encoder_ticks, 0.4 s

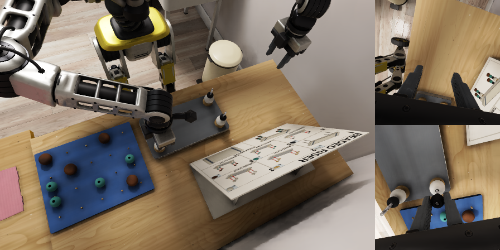R joints 100 26 -108 91 -81 76 -27, 467 -92 100, 0 0 -100, 100 0 0, 23. L joints 86 78 -76 112 -87 99 126, 377 370 176, 0 0 -100, 100 4 0, 53. Torso joints 432. Base. Camera 682 -173 740, -32 26 -91, 42 90 11
3180,2338,815,3088,1121,2910,1746,23,3023,2941,1185,3319,1057,3180,3479,53,432,0,0,2048

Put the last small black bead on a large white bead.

3145,2333,799,3080,1090,2878,1750,18,3022,2941,1184,3319,1057,3180,3479,53,432,0,0,2048
